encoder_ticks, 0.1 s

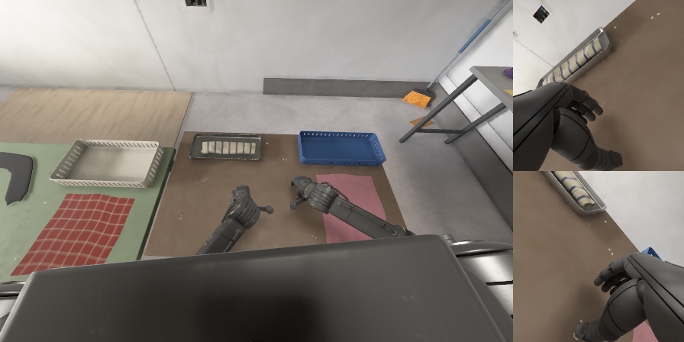R joints -4 46 -40 122 2 -61 53, 373 -182 54, 1 0 -100, 99 10 1, 52, tips 12 7 105, 18 72 106, 3 71 105, -11 72 102, -23 74 91. L joints -8 6 -45 113 -30 -79 51, 353 19 54, 1 0 -100, -99 -11 -1, 52, tips 13 -7 105, 18 -72 106, 3 -72 106, -11 -72 102, -23 -73 92. Torso joints 839. Base. Head -5 60. Camera 117 1 692, 50 -4 -87, -8 -100 0
2007,2576,1593,3441,2069,1358,2646,52,12,7,105,18,72,106,3,71,105,-11,72,102,-23,74,91,1960,2121,1534,3335,1704,1150,2627,52,13,-7,105,18,-72,106,3,-72,106,-11,-72,102,-23,-73,92,839,0,0,2048,1994,2733

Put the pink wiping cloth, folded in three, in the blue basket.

2005,2578,1594,3442,2070,1359,2647,52,13,7,105,18,71,106,3,71,105,-11,72,102,-24,73,92,1960,2120,1532,3335,1702,1149,2627,52,13,-7,105,18,-71,105,3,-71,106,-11,-72,102,-23,-73,92,839,7,-41,2025,1994,2732
